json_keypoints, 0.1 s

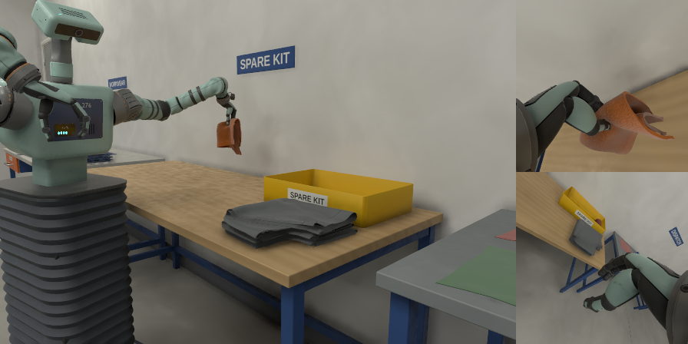R 463 -251 302, 6 7 -100, 64 76 9, 47, tips 13 10 105, 18 69 105, 4 69 105. L 123 787 290, 0 0 -100, 13 -99 0, 1, tips 3 -24 103, 17 -35 103, 4 -41 105. Base. Camera 1234 -700 349, -53 83 -16, 84 54 0
{"right": {"points": [456.1, -259.2, 421.7, 441.8, -276.6, 299.2, 484.6, -225.7, 305.2], "thumb": [12.9, 9.6, 104.9], "index": [17.7, 68.8, 105.2], "middle": [3.6, 69.0, 105.0]}, "left": {"points": [123.6, 787.9, 409.9, 124.8, 777.0, 289.9, 122.1, 797.9, 289.8], "thumb": [3.3, -24.5, 103.4], "index": [17.4, -35.3, 102.9], "middle": [4.0, -40.8, 105.4]}, "base": [0.0, 0.0, 0.000]}

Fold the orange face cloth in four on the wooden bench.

{"right": {"points": [456.3, -259.1, 421.7, 442.0, -276.4, 299.2, 484.8, -225.6, 305.1], "thumb": [13.0, 9.4, 104.9], "index": [17.7, 69.0, 105.3], "middle": [3.6, 69.3, 105.3]}, "left": {"points": [129.8, 796.2, 411.0, 131.6, 786.1, 291.0, 127.0, 805.6, 291.0], "thumb": [16.7, -59.6, 87.5], "index": [14.3, -17.8, 91.0], "middle": [4.3, -28.4, 98.4]}}
